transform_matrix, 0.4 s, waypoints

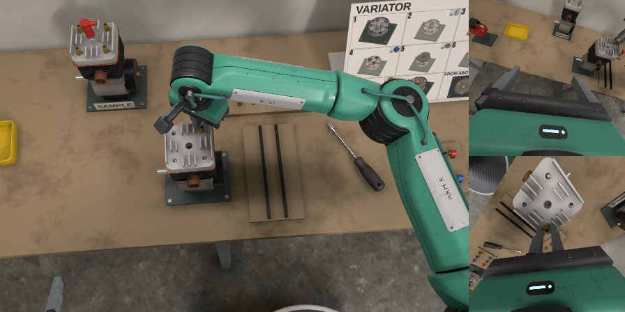R 689 -80 248, -1 -1 -100, 89 46 -2, 17. L 546 351 363, 72 -29 -64, -38 -93 -1, 110. Base. Camera 305 87 1113, 31 -20 -93, -55 -83 -1
right matrix: -0.458 0.889 -0.014 0.689 0.889 0.458 -0.010 -0.080 -0.003 -0.017 -1.000 0.248; gripper: 0.017
left matrix: 0.587 -0.377 0.717 0.546 -0.245 -0.926 -0.286 0.351 0.772 -0.008 -0.636 0.363; gripper: 0.110
base: 0.000 0.000 0.000

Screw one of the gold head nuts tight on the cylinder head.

right matrix: -0.992 0.123 -0.010 0.688 0.123 0.992 -0.008 -0.077 0.009 -0.009 -1.000 0.248
left matrix: 0.586 -0.377 0.717 0.546 -0.245 -0.926 -0.286 0.352 0.772 -0.008 -0.635 0.362
base: 0.000 0.000 0.001
